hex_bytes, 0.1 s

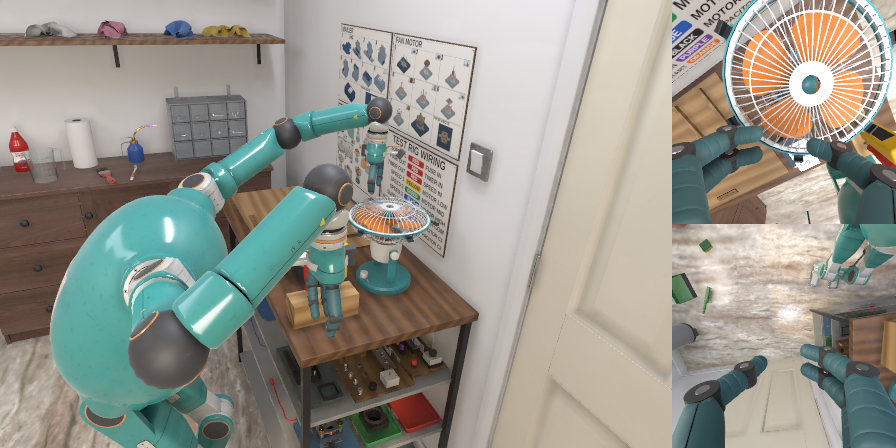R -1 490 631, 1 100 0, -29 1 96, 36, tips 0 -27 145, 12 26 147, -12 26 146. L 128 526 1304, 0 100 1, -20 1 -98, 42, tips 0 31 131, 12 -28 131, -12 -28 131. Base. Camera 821, 1 44 90, 100 -3 0

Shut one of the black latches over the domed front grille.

800800800800800800B78800800800800800800800800800800800800800800800B028008587E08007AD8188007C4816800800800
